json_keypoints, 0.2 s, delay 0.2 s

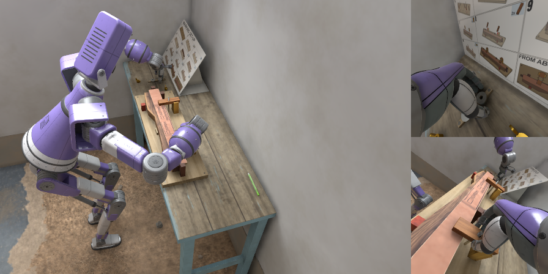R 477 -160 888, -1 -1 -100, -2 100 -1, 26, tips 15 25 124, 24 66 125, 6 66 125, -10 43 56. L 510 473 797, 0 0 -100, -31 -95 0, 43, tips 15 -18 125, 24 -76 125, 7 -76 125, -10 -40 66. Base. Camera 109 -1254 2107, 28 64 -72, 94 -33 7
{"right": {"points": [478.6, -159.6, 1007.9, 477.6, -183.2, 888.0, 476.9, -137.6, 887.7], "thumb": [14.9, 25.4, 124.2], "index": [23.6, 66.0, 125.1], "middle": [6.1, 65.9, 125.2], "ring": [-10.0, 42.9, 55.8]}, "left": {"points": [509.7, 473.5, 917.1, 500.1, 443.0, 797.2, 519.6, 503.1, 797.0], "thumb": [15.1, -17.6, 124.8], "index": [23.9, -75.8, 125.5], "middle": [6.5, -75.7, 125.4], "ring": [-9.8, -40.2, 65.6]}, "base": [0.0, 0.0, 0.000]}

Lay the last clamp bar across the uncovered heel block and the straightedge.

{"right": {"points": [478.7, -159.5, 1007.3, 477.7, -186.4, 887.5, 476.8, -134.6, 887.1], "thumb": [14.8, 22.2, 124.2], "index": [23.5, 69.9, 125.1], "middle": [6.1, 69.4, 125.2], "ring": [-9.9, 42.9, 55.7]}, "left": {"points": [509.7, 473.5, 917.1, 504.0, 455.1, 797.1, 515.6, 491.0, 797.0], "thumb": [15.6, -33.6, 122.3], "index": [23.5, -63.1, 124.1], "middle": [6.0, -63.5, 123.5], "ring": [-9.8, -40.4, 65.2]}}
